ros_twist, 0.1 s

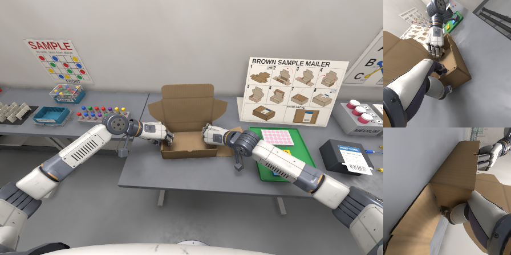R 589 -58 21, 79 3 -62, -6 100 -3, 0, tips 15 42 122, 17 54 125, 4 54 124, -12 53 120, -27 52 109. L 511 148 39, 20 -16 -97, -18 96 -19, 16, tips 15 -36 122, 24 -66 125, 6 -66 125, -10 -43 57, -22 -41 52. Base. Head 3 50. Camera 125 5 619, 64 4 -77, 6 -100 0

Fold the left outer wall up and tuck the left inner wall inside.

right_twist: {linear: {x: 0.000, y: 0.000, z: 0.000}, angular: {x: 0.00, y: 0.00, z: 0.00}}
right_gripper: {position: 0.000}
right_thumb: {thumb_x: 0.000, thumb_y: 0.000, thumb_z: 0.000}
right_index: {index_x: 0.000, index_y: 0.000, index_z: 0.000}
right_middle: {middle_x: 0.000, middle_y: 0.000, middle_z: 0.000}
right_ring: {ring_x: 0.000, ring_y: 0.000, ring_z: 0.000}
right_little: {little_x: 0.000, little_y: 0.000, little_z: 0.000}
left_twist: {linear: {x: 0.001, y: 0.001, z: 0.008}, angular: {x: -0.24, y: 0.00, z: 0.05}}
left_gripper: {position: 0.001}
left_thumb: {thumb_x: -0.010, thumb_y: 0.038, thumb_z: 0.019}
left_index: {index_x: 0.001, index_y: -0.020, index_z: 0.010}
left_middle: {middle_x: -0.002, middle_y: -0.020, middle_z: 0.010}
left_ring: {ring_x: 0.000, ring_y: 0.000, ring_z: 0.000}
left_little: {little_x: 0.000, little_y: 0.000, little_z: 0.000}
cmd_vel: {linear: {x: 0.000, y: 0.000}, angular: {z: 0.00}}
head: {pan: 0.00, tilt: 0.00}
